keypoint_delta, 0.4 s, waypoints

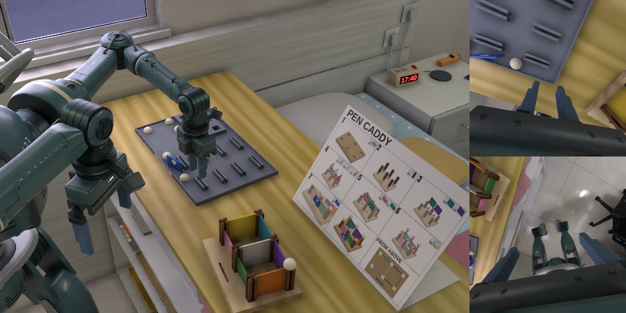R -217 649 663, 0 100 0, -37 0 -93, 110. L -93 882 1104, 1 100 0, 64 0 -77, 31. Base. Camera 980, 0 60 80, 100 -1 0

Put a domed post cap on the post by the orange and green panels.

R500500500500500500500500500 L458521564501500502495500497 B500500500
